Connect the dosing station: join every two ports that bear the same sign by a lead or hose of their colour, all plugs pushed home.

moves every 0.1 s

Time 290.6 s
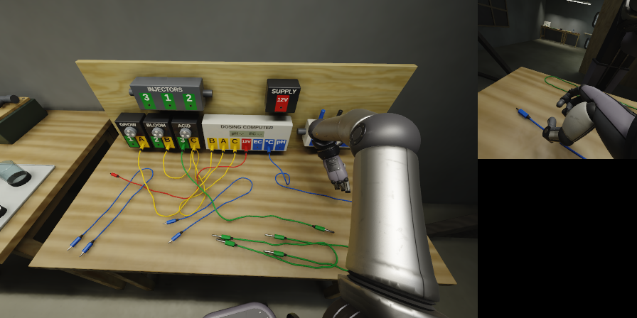C548 R589632338557582488480500402013t514522591i514558592m505536563r492534555e557554307 E488548

R534531492501514504500
R518523494
hold
R501503499500500500500
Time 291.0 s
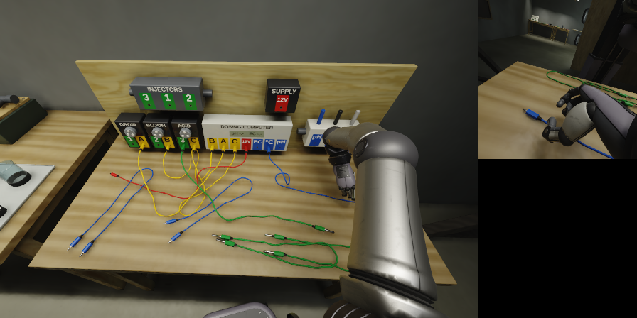C548 R596640336554583484472500404013t514522591i514558592m505536563r492534555e563563307 E488548

hold
hold
hold
R508505495
R517512491
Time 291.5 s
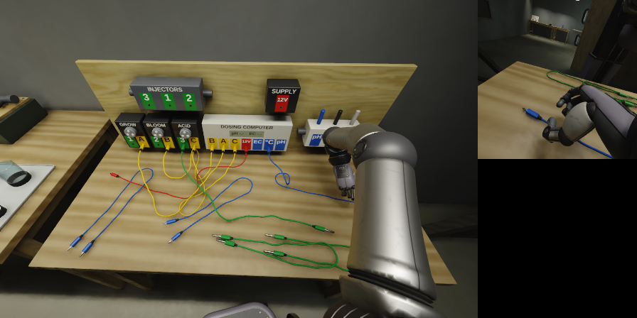C548 R596640336554583484472500404013t514522591i514558592m505536563r492534555e563564308 E488548

R523518489501501500500
R521519490
R515518493
R508518495
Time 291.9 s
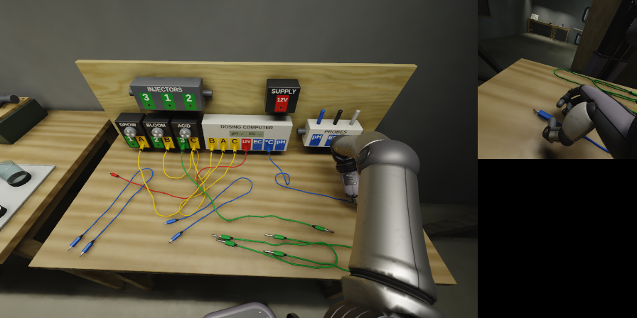C548 R603646333553583484471500404013t514522591i514558592m505536563r492534555e566568307 E488548

R504516497
R501514498500500500500
hold
R499504499
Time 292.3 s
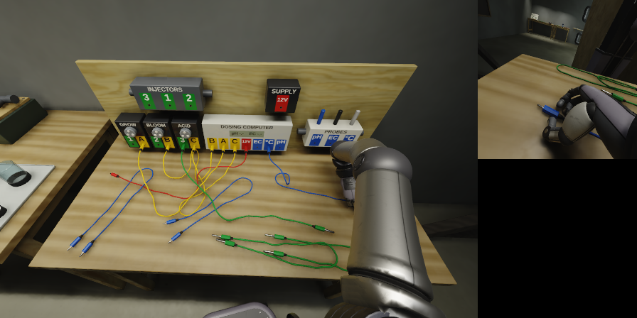C548 R605652333553583484471500404013t514522591i514558592m505536563r492534555e567573307 E488548

hold
Rt501504500i501496500
Rt501505500i501495500
Ri501495500
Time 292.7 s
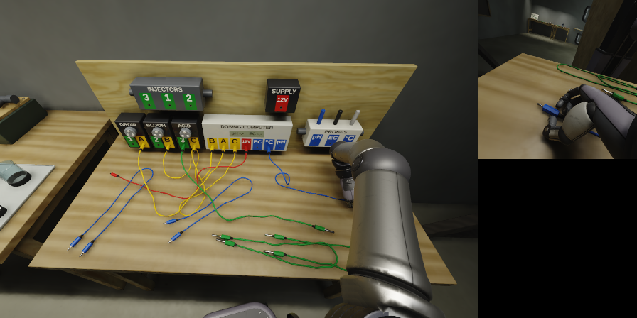C548 R604652333553583484471500404009t514524591i515555592m505536563r492534555e566573307 E488548

Ri500495500
Ri500495500
Rt500501500i500495500
Rt500502500i501495500
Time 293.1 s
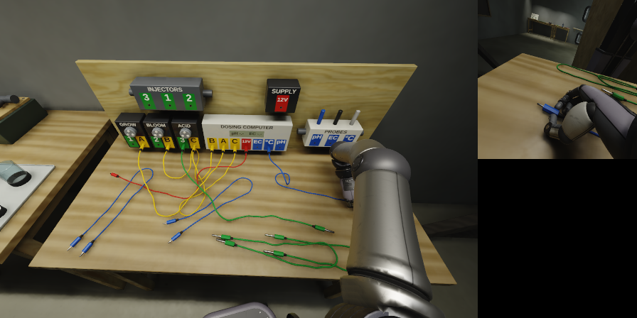C548 R604652333553583484471500404004t515527591i515550592m505536562r492534555e566573307 E488548

Rt500499500i500499500
Rt500502498i500496497m500500499
R500499499t501506496i501493495m501500497r500500497
Rt501509495i502491494
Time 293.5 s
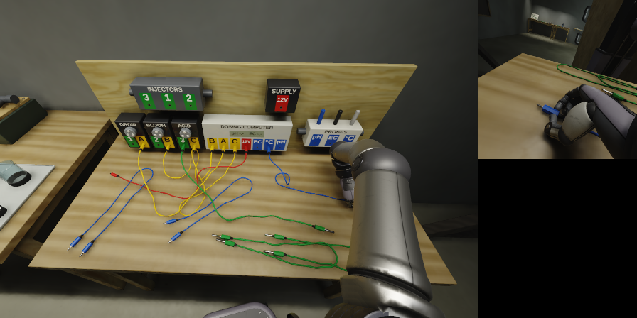C548 R604652333553583484471500404002t515527590i515547591m505536561r492534555e566573307 E488548

Rt501509496i502491495m500500497
Rm500500497r500500498
R499497499r500500498
R499495499t501509496m500500497r500500498
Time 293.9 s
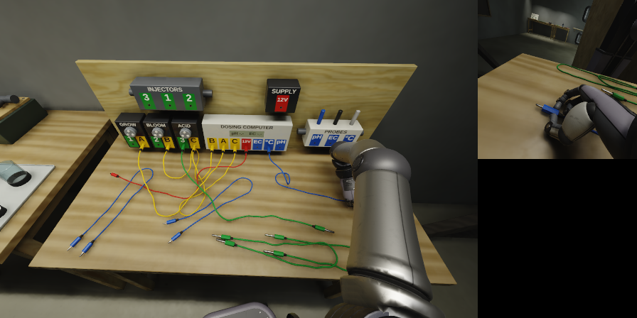C548 R605652333553583484471500404002t515527590i517547591m505536557r492534551e567573307 E488548

R499493499r500500498
R499492499
Rm500500498r500501498
hold
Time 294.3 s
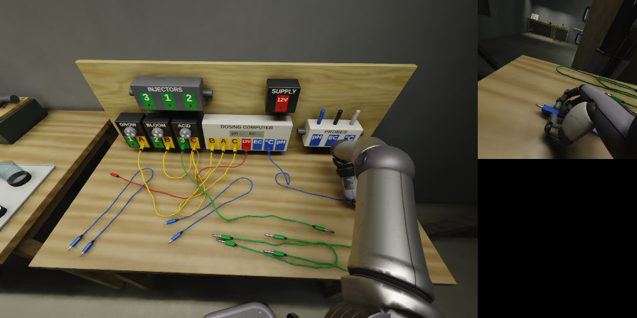C548 R604650333553583484471500404002t515527590i517547591m505536555r492535549e567571307 E488548

hold
Rm500501499r500501499
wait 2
R500488499500500499500t502515492i501486491
R499478499499500498500t503522487i503480485
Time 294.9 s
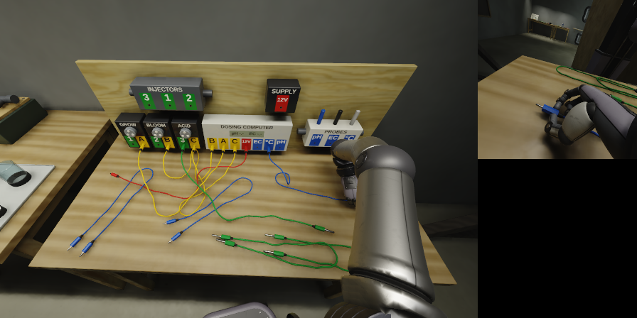C548 R604649333554583484471500404002t515527590i517547591m505537553r491536547e567571307 E488548

R498470500498500492500t503522486
R497469501496498486500t503523485i504479483
R496469504496490483500t503519489i504482487m500501499r500500499
R495469508498480485500t502515492i503485490m500501498r500501498
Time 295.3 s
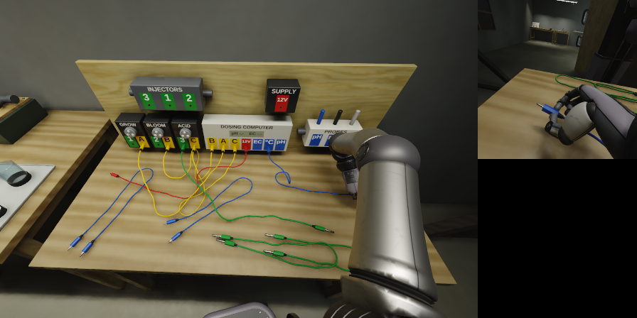C548 R604641333562577483472500404002t515528590i516547592m505537553r491536547e564564307 E488548

R495471510500472490500t501511494i502488493
R495473511501468496500
R496476510501466499500m500500501r500500501
R497478509501466501500
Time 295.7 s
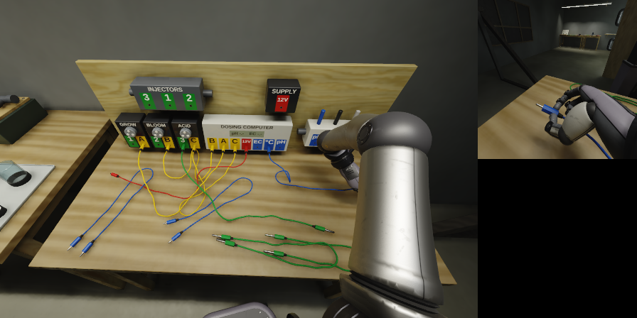C548 R603630338571570508509502400002t515528590i517547592m505538552r491537546e559551305 E488548

R498480507501466502500
R499481506500466502500e495463480
R500484506500465503500e496466479
R501486506499465503500
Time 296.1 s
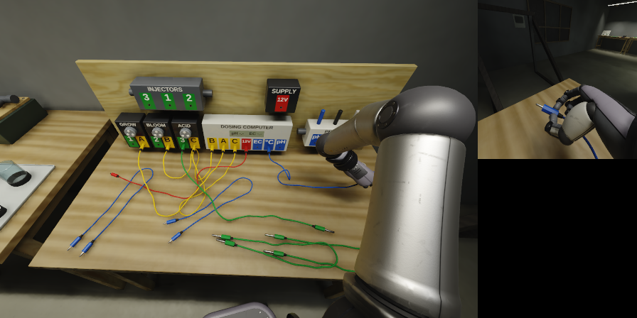C548 R603624341561571535547503412002t515528590i517547592m505538552r491537547e557538299 E488548

R501489506499466504500
R501492506498466504500
R501496508497466504500
R501498509496466504500
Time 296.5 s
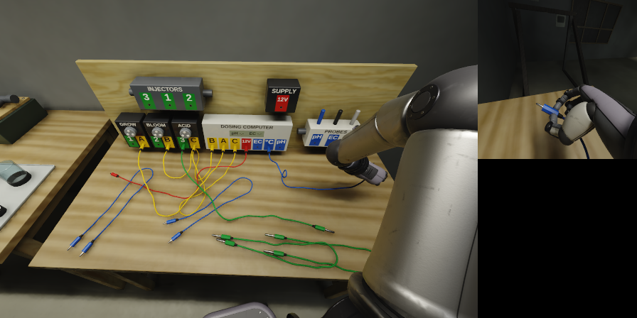C548 R603621344542574553575504434002t515528590i517547592m505538552r491537547e558529292 E488548

R500501511496466504500
R500503513495467504500
R500507520492468504500t502512494i502487492
R501512527489472504500t502513493i502487491
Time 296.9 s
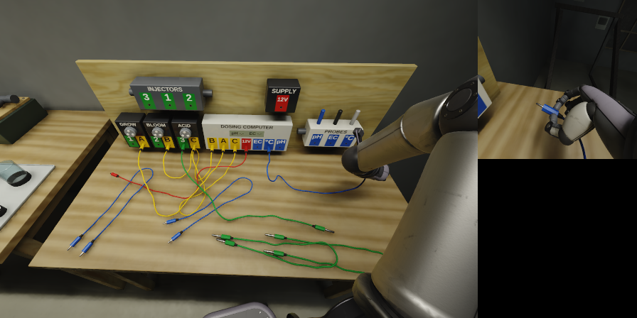C548 R602623350513579560596506471002t515528590i516547592m505538552r491537547e563527288 E488548

R501515534487481503500
R501516535487490502500t502516491i504485489
R499511526490496501500t502518490i504483487
R498506514t502520488i504481485
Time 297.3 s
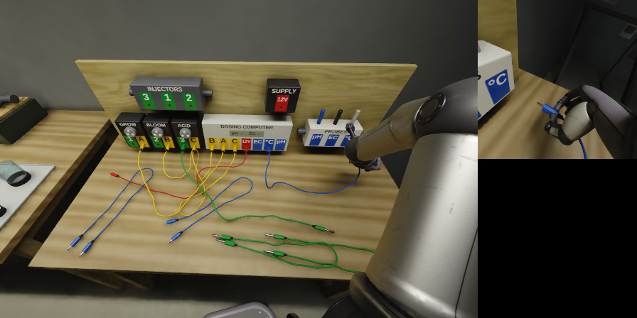C548 R602628360501587549599506487002t515528590i515547592m505538552r491537547e563534293 E488548

Rt502521487i505480484
hold
hold
hold
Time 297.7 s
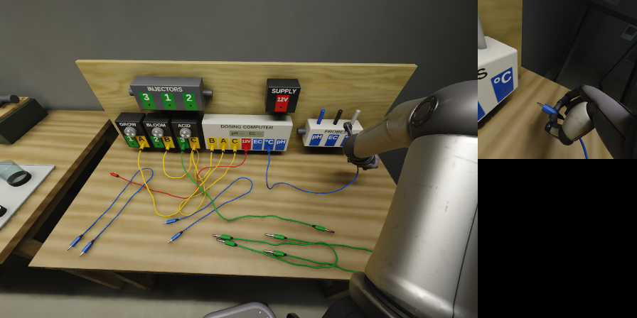C548 R602629361500588547599506488002t515528591i515547592m505538552r491537547e563535294 E488548

hold
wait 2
R500500509500496501500
R501501519499493501500
R502503526499492501500
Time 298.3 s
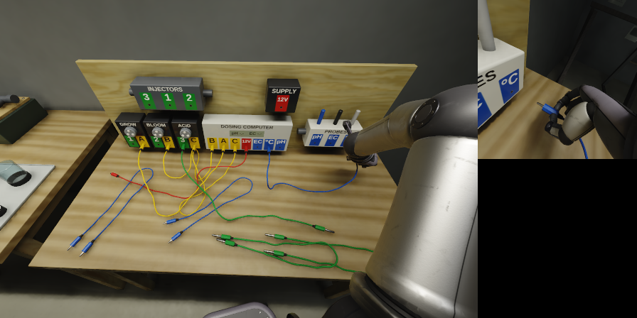C548 R603629365497589546599507492002t515528591i515547592m505538552r491537547e564536295 E488548

R502503527499493500500
R501502526
R500501522500497500500
R500500514
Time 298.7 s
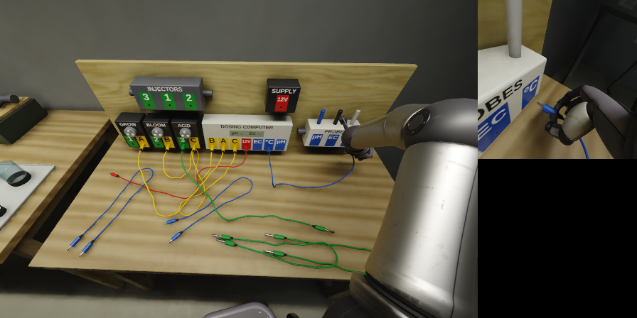C548 R603630373495589545600507497002t515528591i515547592m505538552r491537547e567542297 E488548

hold
R499498502
hold
hold
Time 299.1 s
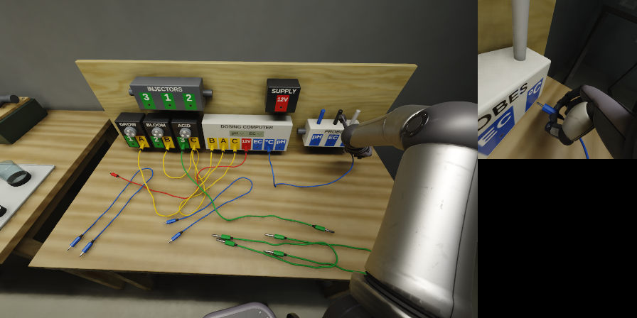C548 R603630375495589545600507498002t515528591i515547592m505538552r491537547e568543298 E488548

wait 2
R500500501500501500500
R499500503
R499500505
R500499505
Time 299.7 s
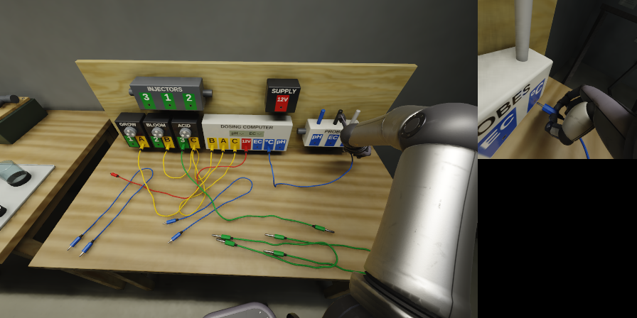C548 R603631376495589545600507497002t515528591i515547592m505538552r491537547e568544298 E488548

R500499505
R500498504
R499499503
R499499501
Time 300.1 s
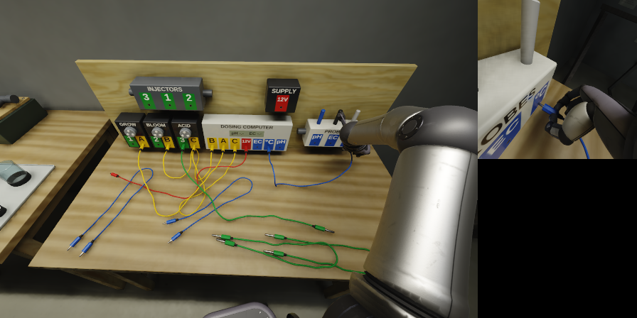C548 R603631377495589545600507497002t515528591i515547592m505538552r491537547e568545299 E488548

hold
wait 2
R499499500500500499500
R499498500
hold
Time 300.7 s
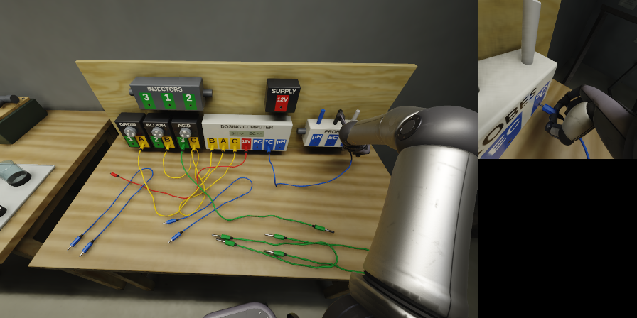C548 R603630378495589545600507497002t515528591i515547592m505538552r491537547e568546299 E488548

hold
R500499500
hold
hold
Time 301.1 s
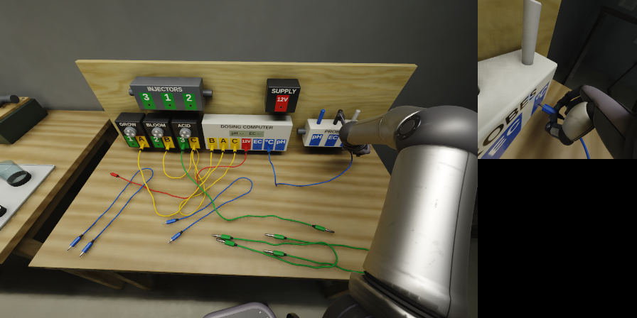C548 R603630378496589545600507497002t514528591i515547592m505538552r491537547e568546299 E488548

hold
R498499502t502521486i505479482
R497499505t502522485i505478481
R496499507
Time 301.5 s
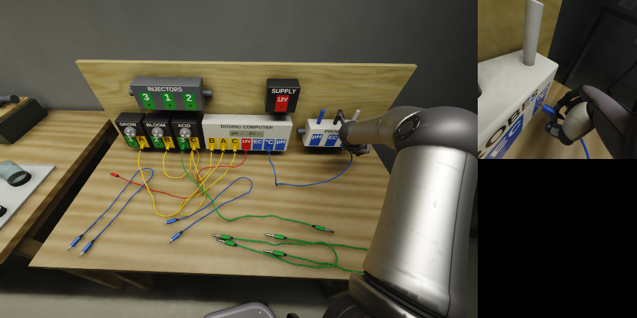C548 R603630379496589545600507497002t514528591i516547592m505538552r491537547e567546300 E488548

R495499509
R495499509
R494499510
R494498511
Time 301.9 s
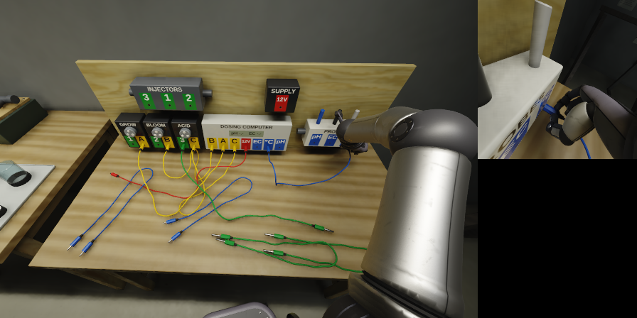C548 R602631381496589545600506496001t513529590i515547592m505538552r491537547e567548301 E488548

R495498512
R497498510
R497499509
R496500508
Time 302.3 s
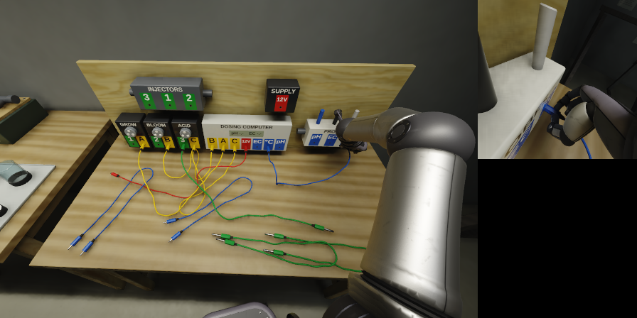C548 R603630382496589545600507496001t512529590i515548593m505538552r491537547e567549302 E488548

R495501508t505521487
Rt506521486i506478482
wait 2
R496501505
R497500503t504517490i504482487
R498499501t501506497i501493496
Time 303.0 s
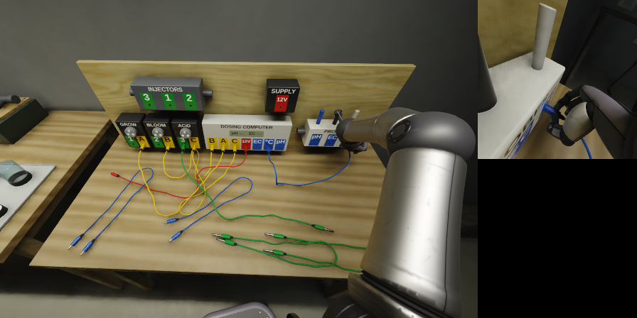C548 R603630382496589546600507496001t512529590i515548593m505538552r491537547e567549302 E488548

R499499499t500499500i500501500
R499499498t500498500i500502500
R499498497t500496500i500503500
R499490492500500500500t500495500i500503500e499489495
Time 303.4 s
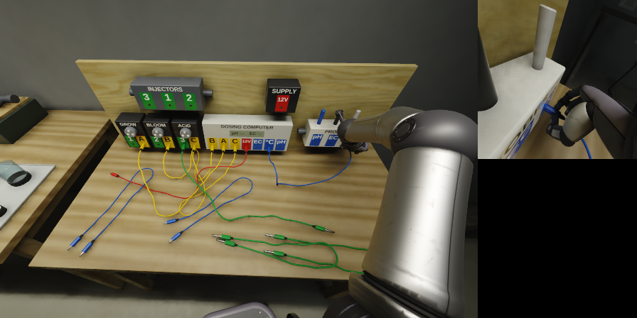C548 R603630381496589545600507497005t512527590i515550593m505538552r491537547e568548300 E488548

R499481486501500500500t501496500i499506499m500499503r500499502e498479489
R498476473504500500500t501496501i499507499m500500505r500499504
R498477459507501500500t501498501i499505499m500500505r500499504
R498479444510501499500t502499501i500502500m500500505r500499505e484453472
